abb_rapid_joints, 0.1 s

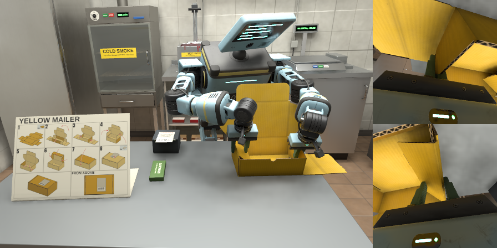R joints 116 26 -83 76 -78 103 -117, 535 -145 73, -34 6 -94, -18 -98 0, 42. L joints 117 -4 -98 27 -75 110 -160, 585 88 40, -46 9 -88, -20 -98 1, 3. Torso joints 350. Base. Camera 1451 -527 583, -91 16 -37, 19 98 -4
T_ROB_R: MoveAbsJ [115.6,26.2,-83.3,76.3,-77.9,103.0,-117.2], vmax, fine, tool0;
T_ROB_R: g_MoveTo 41.7;
T_ROB_L: MoveAbsJ [117.4,-3.9,-97.8,26.9,-75.1,109.7,-160.1], vmax, fine, tool0;
T_ROB_L: g_MoveTo 3.0;
Set_torso [349.9];
Set_base [0.0,0.0,0.0];

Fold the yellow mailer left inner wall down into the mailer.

T_ROB_R: MoveAbsJ [115.6,26.0,-83.4,76.1,-77.9,103.1,-117.1], vmax, fine, tool0;
T_ROB_R: g_MoveTo 41.4;
T_ROB_L: MoveAbsJ [117.4,-1.1,-97.3,32.2,-75.1,107.3,-157.8], vmax, fine, tool0;
T_ROB_L: g_MoveTo 0.0;
